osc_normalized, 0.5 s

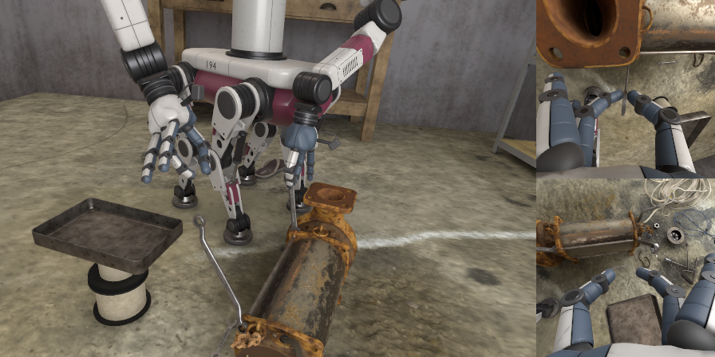R 349 -461 396, 64 5 -77, 27 -95 16, 29, tips 0 -24 145, 23 103 129, 0 23 147, -23 103 129. L 368 -184 299, 2 -19 -98, 33 -93 19, 4, tips 0 11 144, 23 -89 140, 0 -11 146, -23 -78 145. Camera 851 -818 660, -61 68 -41, 72 69 7

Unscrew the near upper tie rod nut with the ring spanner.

[0.000, 0.000, 0.000, 0.000, 0.000, 0.000, 0.52, 0.000, 0.000, 0.000, 0.000, 0.000, 0.000, 0.000, 0.000, 0.000, 0.000, 0.000, 0.000, -0.035, 0.023, 0.072, 0.000, 0.000, 0.000, 0.95, 0.000, 0.000, 0.000, 0.000, 0.000, 0.000, 0.000, 0.000, 0.000, 0.000, 0.000, 0.000]
